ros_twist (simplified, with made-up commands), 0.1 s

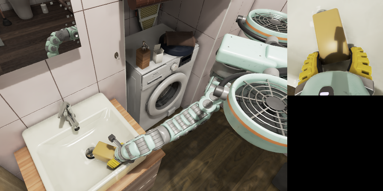R 565 428 -27, 49 -1 -87, -2 -100 1, 64. Camera 332 711 815, 25 -61 -75, -90 -44 5

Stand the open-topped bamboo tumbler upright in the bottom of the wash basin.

twist: {linear: {x: 0.000, y: 0.000, z: 0.000}, angular: {x: 0.00, y: 0.00, z: 0.00}}
gripper: {position: 0.055}
